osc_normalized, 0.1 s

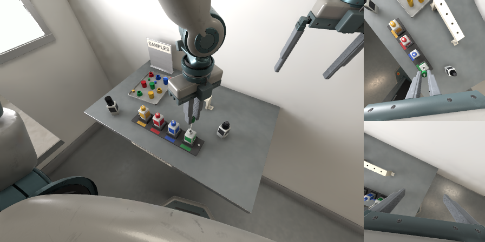R 583 -243 268, 0 0 -100, 0 -100 0, 128. L 406 53 162, 1 1 -100, 74 -68 0, 19. Base. Camera 125 16 537, 56 14 -81, 25 -97 0

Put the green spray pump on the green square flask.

[0.000, 0.000, 0.000, 0.000, 0.000, 0.000, -1.00, 0.000, 0.000, 0.000, 0.000, 0.000, 0.000, 1.00, 0.000, 0.000, 0.000]
